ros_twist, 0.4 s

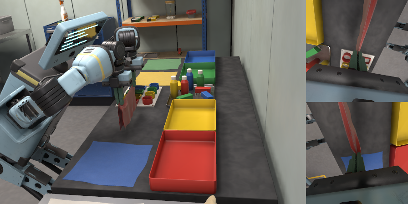R 472 -180 149, 1 0 -100, 100 -7 1, 3. L 487 24 148, 1 1 -100, -100 7 -1, 3. Base. Camera 769 -1274 618, -14 91 -39, 99 11 -8

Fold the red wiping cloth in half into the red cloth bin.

right_twist: {linear: {x: 0.000, y: 0.000, z: 0.000}, angular: {x: 0.00, y: 0.00, z: 0.00}}
right_gripper: {position: 0.005}
left_twist: {linear: {x: 0.000, y: 0.000, z: 0.000}, angular: {x: 0.00, y: 0.00, z: 0.00}}
left_gripper: {position: 0.006}
cmd_vel: {linear: {x: 0.008, y: -0.062}, angular: {z: 0.000}}
